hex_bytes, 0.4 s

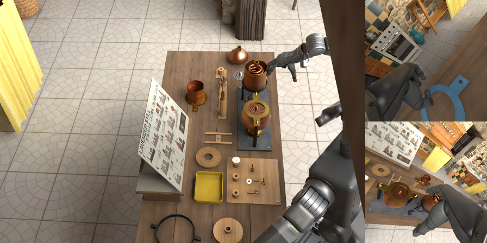R 359 1313 1396, -3 100 1, -92 -3 39, 96, tips 15 -12 123, 24 106 124, 6 107 126, -10 40 66, -21 39 59. L -273 1607 607, 0 100 0, 92 0 -39, 16, tips 17 -25 106, 17 -69 108, 6 -43 74, -10 -40 66, -21 -39 60. Base. Camera 1636, -4 75 66, 100 5 0

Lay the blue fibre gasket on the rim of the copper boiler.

80080080080080080000080080080080080080080080080080080080080080080081181E855800800800D5A800800800800800800800800800800800800800800800800800800
